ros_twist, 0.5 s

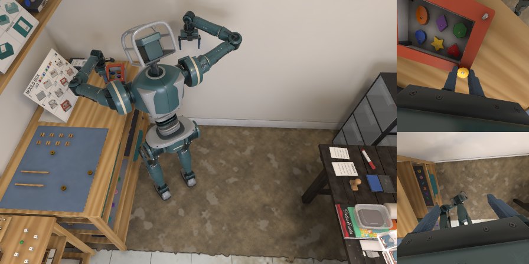R 331 -357 287, 1 1 -100, -39 -92 -1, 110. L 556 197 79, 0 0 -100, -97 23 0, 25. Base. Camera -1000 332 1402, 51 -29 -81, -49 -87 0

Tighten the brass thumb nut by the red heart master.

right_twist: {linear: {x: 0.000, y: 0.000, z: 0.000}, angular: {x: 0.00, y: 0.00, z: 0.00}}
right_gripper: {position: 0.110}
left_twist: {linear: {x: 0.000, y: 0.000, z: 0.002}, angular: {x: 0.00, y: 0.00, z: -2.08}}
left_gripper: {position: 0.022}
cmd_vel: {linear: {x: 0.000, y: 0.000}, angular: {z: 0.000}}
